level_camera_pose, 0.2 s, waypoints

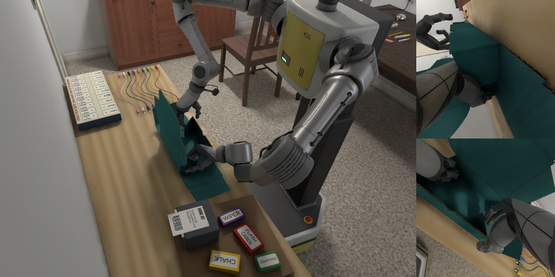R -49 835 987, 15 97 17, -84 21 -50, 52, tips 13 17 134, 25 85 136, 7 85 135, -11 43 71. L -56 884 754, -77 50 -39, 45 -1 -89, 0, tips 17 -42 133, 26 -56 134, 6 -55 133, -11 -46 60. Base. Camera 911, 2 69 72, 100 -3 0
R488709497515597517416521450052t500500500i500500500m500500500r500500500 L486721439423550461545499411000t500500500i500500500m500500500r500500500 B500500500

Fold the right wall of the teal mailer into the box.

R487709497515597517416521450050t500502500i500499500m500499500 L486723438420546460544500410000t503474489i496511495m500510494r500501501
